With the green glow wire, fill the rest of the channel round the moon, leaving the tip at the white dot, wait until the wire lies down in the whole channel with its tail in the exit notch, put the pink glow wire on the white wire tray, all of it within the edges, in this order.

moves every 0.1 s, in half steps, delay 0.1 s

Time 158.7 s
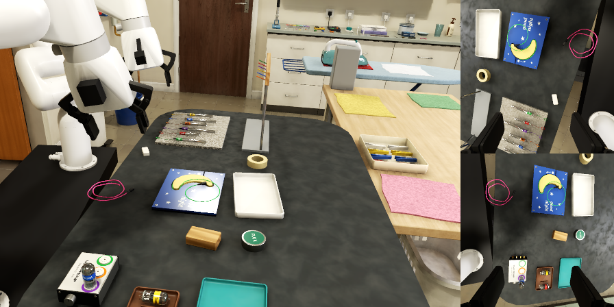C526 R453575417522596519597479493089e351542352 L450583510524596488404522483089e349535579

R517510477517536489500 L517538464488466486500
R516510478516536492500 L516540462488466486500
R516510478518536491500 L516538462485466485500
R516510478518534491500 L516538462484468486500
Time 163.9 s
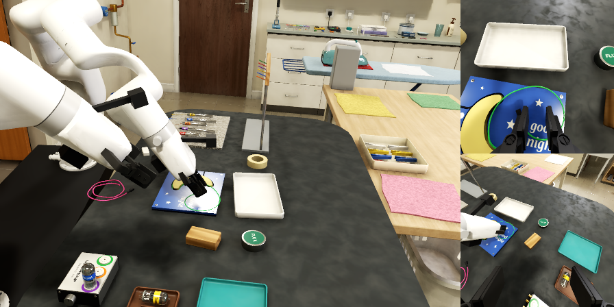C526 R466583400564570532545500411089e325558360 L486627458549587503507499400025e382535517

L476502535496498540500
L476500535496498540505
L475500534498498539500
L476498533498498539505
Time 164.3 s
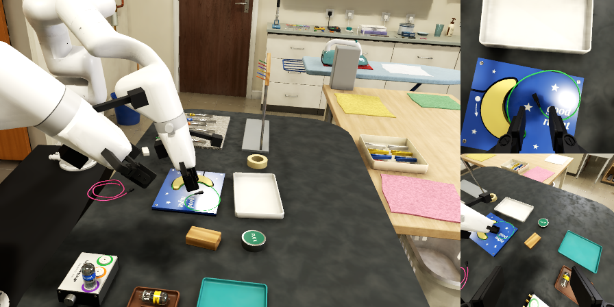C526 R466583400564570532545500411089e325558360 L482627464527596501509499400034e385533523

L473502534499500541500e526500511
L478500532497498538500
L486500521497498524500
hold
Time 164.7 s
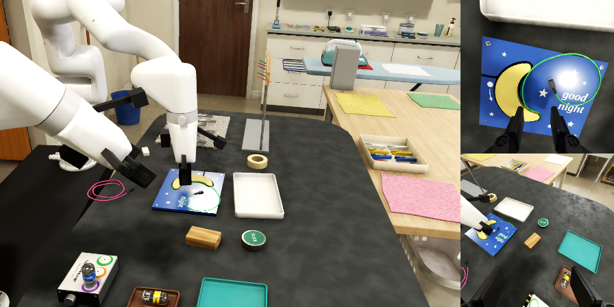C526 R466583400564570532545500411089e325558360 L477627471503600500510500400039e390533525

hold
hold
L501500502
hold
L503500501501510502500
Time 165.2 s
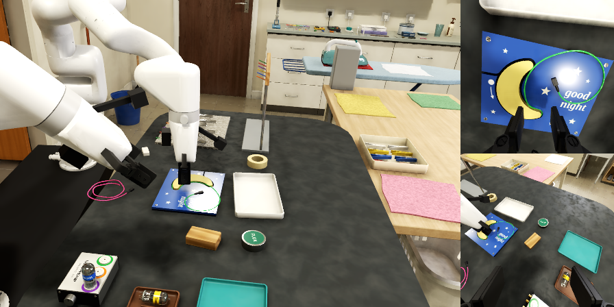C526 R466583400564570532545500411089e325557360 L477627471500600499510499401039e390533525

L504502500501524502500
L507504501502536499500
L504504500500540500500
L504502500500540500500
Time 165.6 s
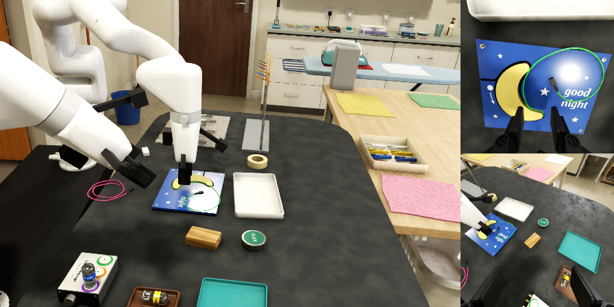C526 R466583400564570532545500411089e325557360 L478628471500600500496500400039e391533524

L505504502500538500500
L506504499499538498500
L507504501500538500500
L505502502500540500500e509500504
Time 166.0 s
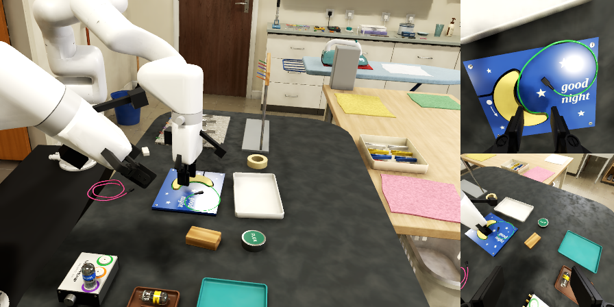C526 R466583400564570532545500411089e325557360 L479629471500600500467500406039e392534524

L505502502500540500500e510500506
L505502502499540498500
L507502501500538500500
L504504500500538500500
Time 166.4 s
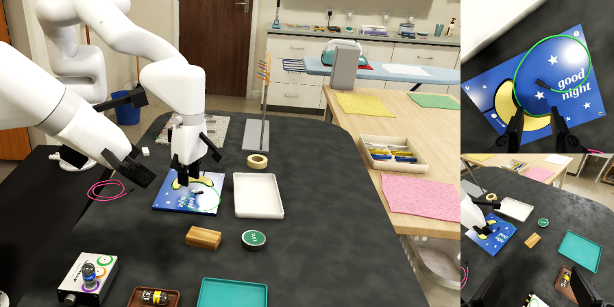C526 R466583400564570532545500411089e325557360 L480629471500600500445500416039e393534525

L506504499500538500500
L504504500500540500500
L507502501500538500500
L507502501500538500500
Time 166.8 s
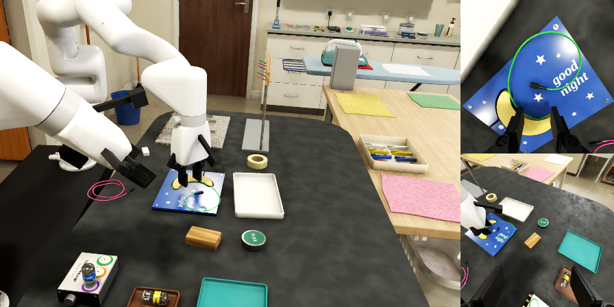C526 R466583400564570532545500411089e325557360 L481630472500600500425500434039e394534524

L507504501499538498500
L505504502499538498500e508500507
L505504502500538500500e510500506
L507502501500538500500
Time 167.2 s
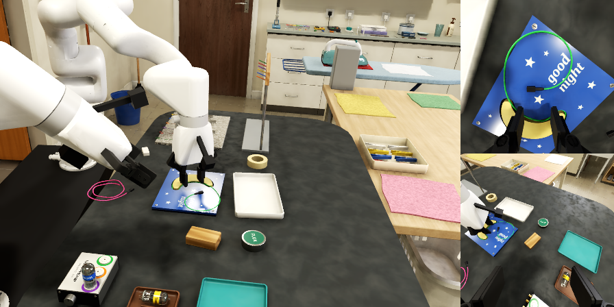C526 R466583400564570532545500411089e325557360 L482630472500600500410500456039e395535524

L507502501500540500500
L505504502500540500500
L507502501500538500500
L504508500500528500500
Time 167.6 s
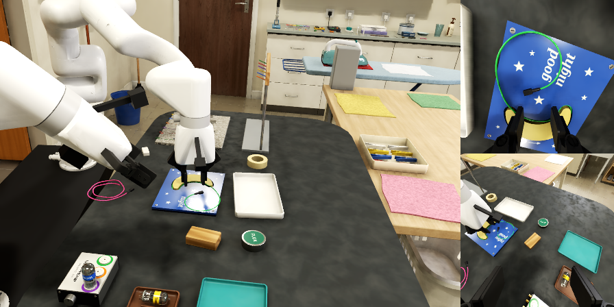C526 R466583400564570532545500411089e325557360 L484631472500600500402500482039e397535524

L502512499500516500500
L500514500
L500512500
L498508501500496500500
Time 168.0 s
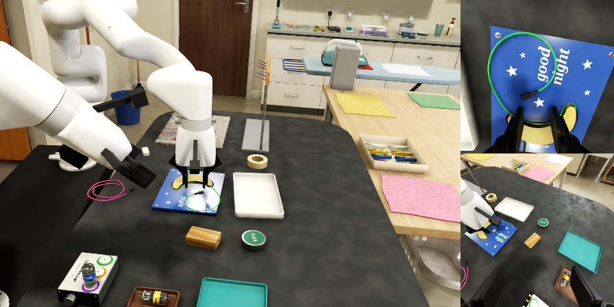C526 R466583400564570532545500411089e325557360 L484633472500600500400500495039e398536524

L496506505500494500500
L495504507500492500500
L495504507500492500500
L497504506500492500500
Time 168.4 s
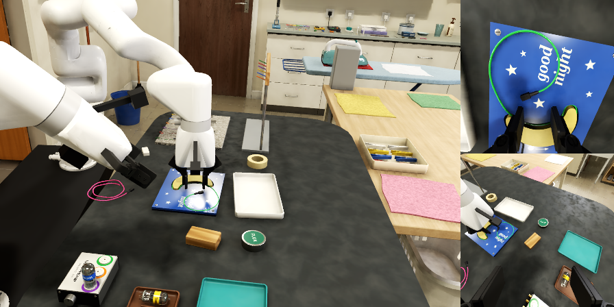C526 R466583400564570532545500411089e325557360 L484633472500600500400500492039e397536524

L496506505
hold
L500504500
L500500500500502500500
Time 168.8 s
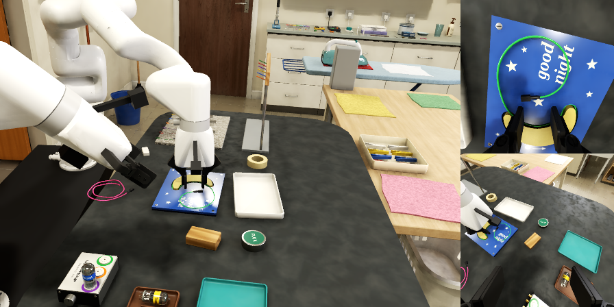C526 R466583400564570532545500411089e325557360 L483634473501600500401501489039e397535524

L501496497500506500507
L500492496500502500500
L500494491500492500500
L501500493500488500500
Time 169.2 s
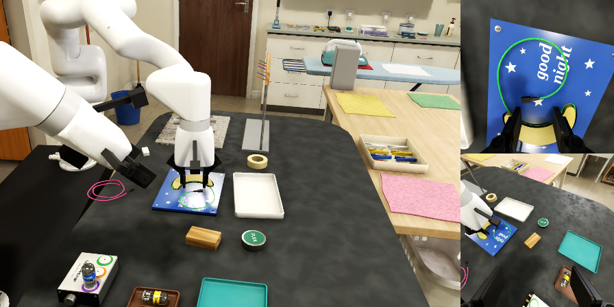C526 R466583400564570532545500411089e325557360 L483633473500600500401500490046e397535524

L500506496500492500500
L501506502500494500500
L499504503500492500500
L497502504500492500500
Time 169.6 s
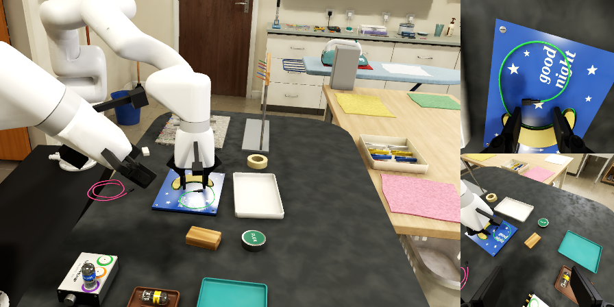C526 R466583400564570532545500411089e325557360 L483634472500600500401500484046e397536523

L497504504500494500500
hold
L500504500500500500500
L500502500500504500500
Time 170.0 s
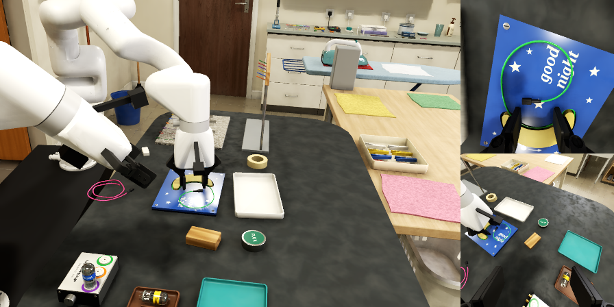C526 R466583400564570532545500411089e325557360 L483634472501600500402501480046e396536523

L501498497500506500500
L501492497500508500500
L502488495500510500500
L502488495500508500500
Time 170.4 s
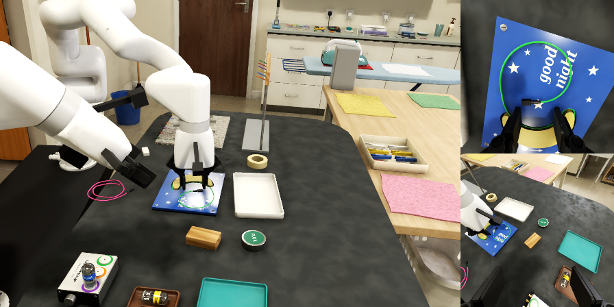C526 R466583400564570532545500411089e325557360 L483634472500600500401500484046e397536523

hold
hold
L501500502500502500482
L501500506500506500500
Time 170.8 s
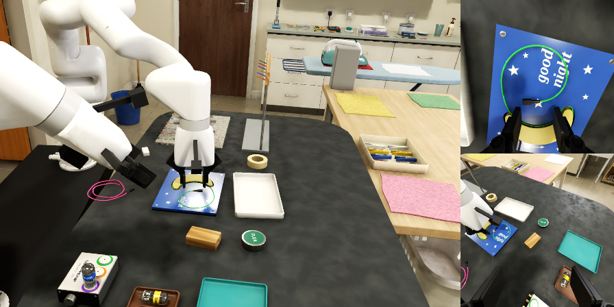C526 R466583400564570532545500411089e325557360 L483632471501600500401501488046e397536523

L502500512500510500464
L502500517500514500500
L501500515500514500500
L500502509
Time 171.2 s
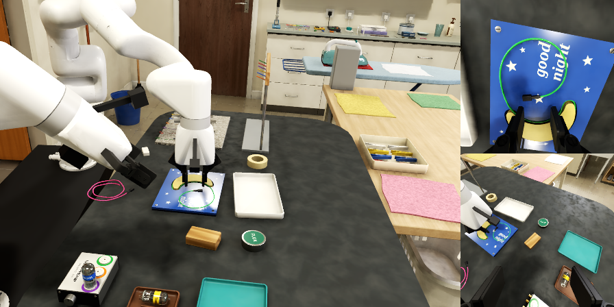C526 R466583400564570532545500411089e325557360 L484632474500600500400500495030e396535524

L500506504
L499508503
L499508503
hold
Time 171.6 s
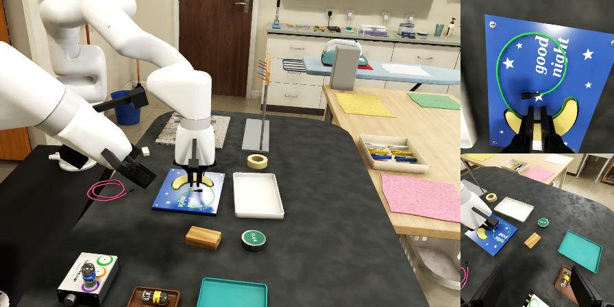C526 R466583400564570532545500411089e325557360 L484633475500600500400500497010e396535525

L499506503
hold
L499508503
L499508503
hold
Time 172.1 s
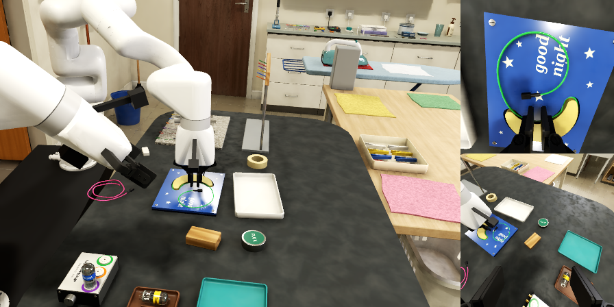C526 R466583400564570532545500411089e325557360 L484634475501600500400501497010e396535525

L500502500
L499500498
L500496496
L500494496500504500497
L503494496500514500508
L504496498500526500500
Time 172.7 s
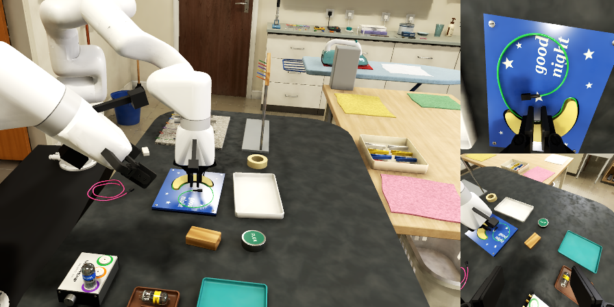C526 R466583400564570532545500411089e325557360 L484633475500600500400500498007e396535524

L504498500500534500500
L504500500500536500500
L506500499500538500500
L506500499500536500500
